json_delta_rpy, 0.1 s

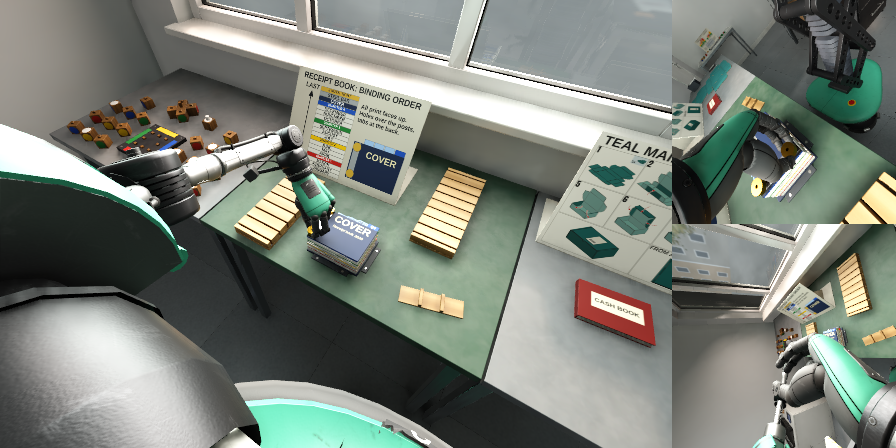R 425 -122 1337, -29 92 26, 70 38 -60, 19, tips 15 30 124, 24 64 125, 6 64 125, -10 40 66, -22 39 59. L 444 347 839, 0 1 -100, 32 95 1, 15, tips 16 -32 124, 25 -64 125, 6 -60 124, -10 -43 56, -22 -42 51. Base. Head 32 50. Camera 73 41 1443, 53 34 -78, 53 -85 -1

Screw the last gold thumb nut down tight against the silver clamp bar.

{"left": {"position": {"x": 0.3, "y": -0.2, "z": -0.4}, "rotation": {"roll": 0.0, "pitch": 0.0, "yaw": -1.4}, "grip": 0.01, "thumb": {"thumb_x": -0.9, "thumb_y": 1.0, "thumb_z": 1.0}, "middle": {"middle_x": -0.5, "middle_y": -1.2, "middle_z": 1.2}}}
